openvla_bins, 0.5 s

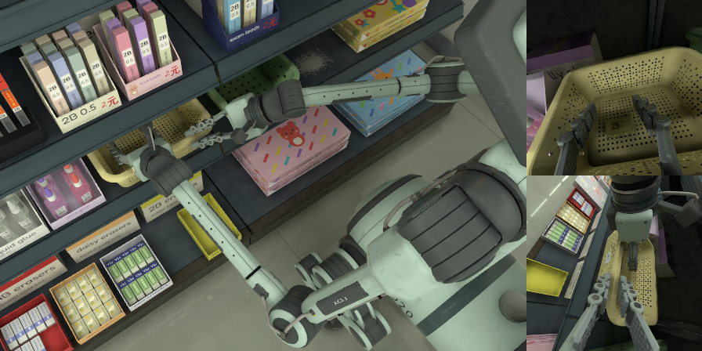R -147 -86 1078, -84 27 48, -43 -87 -26, 15. L -300 -81 1100, -53 -35 77, 80 -50 33, 68. Camera 1271, 4 -51 -86

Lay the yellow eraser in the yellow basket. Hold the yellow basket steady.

128 128 128 128 128 128 115 148 134 90 156 110 140 150
